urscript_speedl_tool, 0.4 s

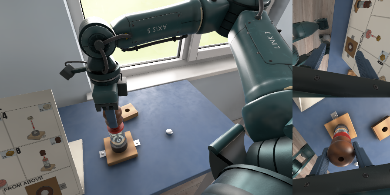R -91 292 273, -1 100 1, -14 -1 99, 51. L -287 284 67, 1 100 -1, -30 1 96, 66. Base. Head -35 40. Camera 467, 0 64 77, 100 0 0

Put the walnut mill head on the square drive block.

speedl(in_tool([-0.001, 0.000, 0.010, 0.00, 0.00, 0.45]), a=5) # right
rq_move(156) # right
speedl(in_tool([0.000, 0.000, 0.000, 0.00, 0.00, 0.00]), a=5) # left
rq_move(102) # left
set_base([0.000, 0.000, 0.000])
set_head([0.00, 0.00])
